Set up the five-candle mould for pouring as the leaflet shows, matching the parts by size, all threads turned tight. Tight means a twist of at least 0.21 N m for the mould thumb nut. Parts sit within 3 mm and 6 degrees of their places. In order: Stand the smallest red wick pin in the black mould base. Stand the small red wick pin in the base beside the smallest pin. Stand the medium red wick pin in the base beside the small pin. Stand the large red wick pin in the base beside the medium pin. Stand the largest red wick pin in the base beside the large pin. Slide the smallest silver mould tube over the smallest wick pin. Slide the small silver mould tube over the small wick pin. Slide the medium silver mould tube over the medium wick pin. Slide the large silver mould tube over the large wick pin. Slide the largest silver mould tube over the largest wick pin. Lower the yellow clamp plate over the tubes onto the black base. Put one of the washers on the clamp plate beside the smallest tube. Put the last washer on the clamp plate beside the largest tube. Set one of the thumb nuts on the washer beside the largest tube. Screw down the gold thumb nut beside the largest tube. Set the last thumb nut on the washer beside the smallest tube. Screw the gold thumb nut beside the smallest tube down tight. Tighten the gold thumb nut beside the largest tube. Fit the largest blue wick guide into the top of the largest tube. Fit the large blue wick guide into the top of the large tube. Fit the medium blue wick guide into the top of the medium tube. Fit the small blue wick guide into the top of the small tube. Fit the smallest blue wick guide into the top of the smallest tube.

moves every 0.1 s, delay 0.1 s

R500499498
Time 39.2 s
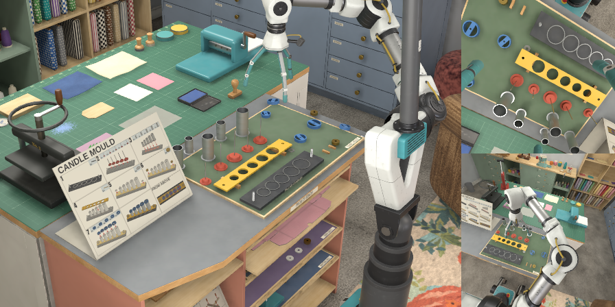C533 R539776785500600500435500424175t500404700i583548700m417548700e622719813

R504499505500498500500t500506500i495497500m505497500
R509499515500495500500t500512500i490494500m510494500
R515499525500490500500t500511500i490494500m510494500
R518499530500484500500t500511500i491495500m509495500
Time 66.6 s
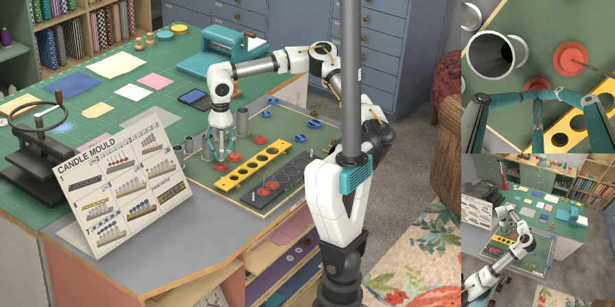C533 R495836764500600500590500457000t500493699i505503699m494503699e579752789

R501493498e502494499
R506483496e506492500
R515475493e514487500
R530473486
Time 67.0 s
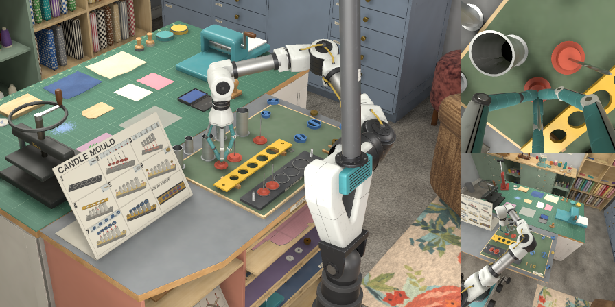C533 R496833764500600500590500457000t500494699i505503699m495503699e580750788

R543476480
R553482476
R555485476
R556486475
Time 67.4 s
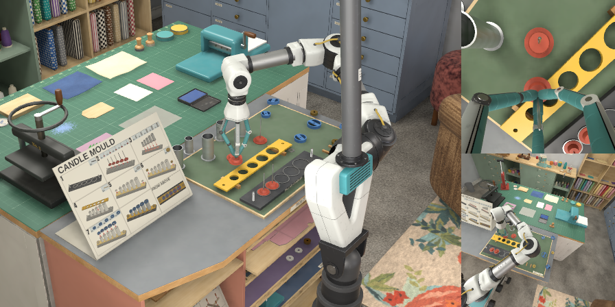C533 R510826758500600500590500457000t500494699i505503699m495503699e591746790

R556486475e544496504
R556486474
R556488474
R554496475
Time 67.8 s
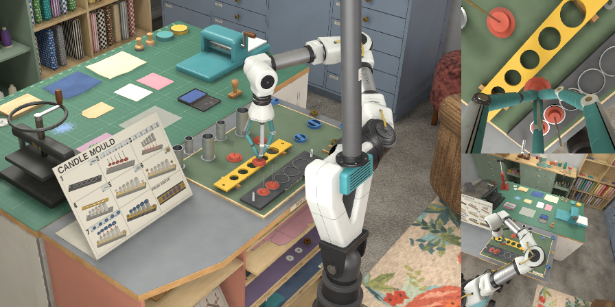C533 R530821749499600500590501457000t500494699i505503699m495503699e606744791

R549507478
R535519484
R518526491m506495497e513511503
R506521496e505507502
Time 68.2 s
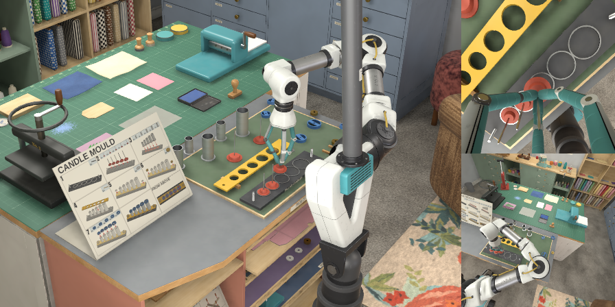C533 R545824743499600500590501457000t500494699i505503699m495503699e618747792

Re503506502
hold
hold
hold
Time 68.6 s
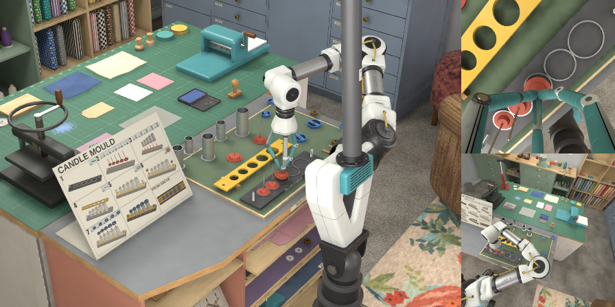C533 R546829742500600500590500457000t500493699i505503699m494502699e618749793

R501504499
R501508499
R501511499
R500510499
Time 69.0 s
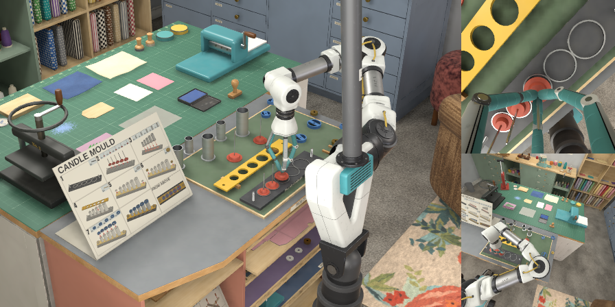C533 R546831742500600500590500457000t500493699i505503699m494502699e618749793

R500507498
hold
hold
hold
Rt500502499i497498499m503498499
